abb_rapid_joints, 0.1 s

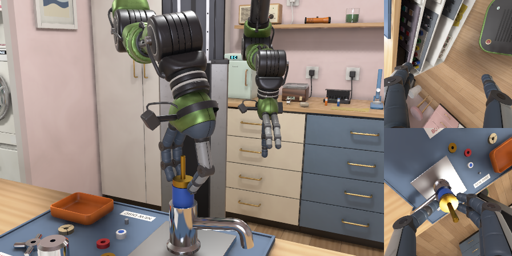R joints -21 38 56 9 -67 161, 666 7 149, -16 -12 -98, -77 -61 20, 31, tips 0 -25 145, 12 24 147, -12 24 147. L joints 0 -39 129 0 -104 0, 254 220 84, 44 0 -90, -90 0 -44, 126, tips 0 75 145, 12 -74 147, -12 -74 147. Torso joints 779. Base. Camera 1268 41 375, -97 -3 -22, -3 100 0
T_ROB_R: MoveAbsJ [-20.6,37.8,55.8,9.1,-66.7,160.6], vmax, fine, tool0;
T_ROB_R: g_MoveTo 31.5;
T_ROB_R: Set_thumb [0.0,-24.8,144.9];
T_ROB_R: Set_index [11.5,23.9,146.9];
T_ROB_R: Set_middle [-11.5,23.7,147.2];
T_ROB_L: MoveAbsJ [-0.3,-38.7,128.5,0.2,-103.7,0.3], vmax, fine, tool0;
T_ROB_L: g_MoveTo 126.1;
T_ROB_L: Set_thumb [0.0,75.2,145.4];
T_ROB_L: Set_index [11.5,-74.1,146.5];
T_ROB_L: Set_middle [-11.5,-74.1,146.5];
Set_torso [779.4];
Set_base [0.0,0.0,0.0];

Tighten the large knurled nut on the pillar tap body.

T_ROB_R: MoveAbsJ [-19.6,39.6,52.7,23.2,-75.7,124.0], vmax, fine, tool0;
T_ROB_R: g_MoveTo 37.0;
T_ROB_R: Set_thumb [0.0,-26.8,144.9];
T_ROB_R: Set_index [11.5,25.6,146.7];
T_ROB_R: Set_middle [-11.5,27.6,147.2];
